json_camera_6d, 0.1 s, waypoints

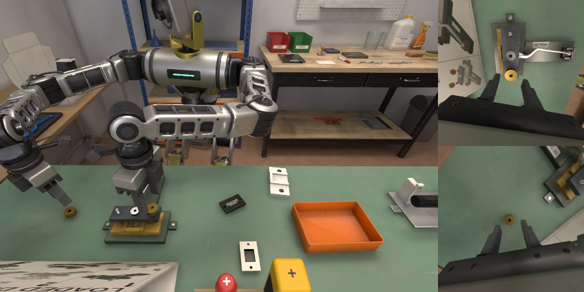R -412 131 560, 11 75 65, 84 28 -46, 42. L -165 124 511, 0 80 60, 24 -58 77, 46. Base. Camera 1384, 0 -80 -60
{"right": {"position": [-0.412, 0.131, 0.560], "rotation": [0.530, -0.595, 0.604, 0.841, 0.278, -0.464], "gripper": 0.042}, "left": {"position": [-0.165, 0.124, 0.511], "rotation": [-0.970, -0.149, 0.193, 0.244, -0.585, 0.774], "gripper": 0.046}, "base": [0.000, 0.000, 0.000]}

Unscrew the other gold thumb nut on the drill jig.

{"right": {"position": [-0.410, 0.121, 0.552], "rotation": [0.656, -0.614, 0.438, 0.720, 0.336, -0.607], "gripper": 0.042}, "left": {"position": [-0.165, 0.124, 0.511], "rotation": [-0.970, -0.155, 0.188, 0.244, -0.584, 0.774], "gripper": 0.046}, "base": [0.000, 0.000, 0.000]}
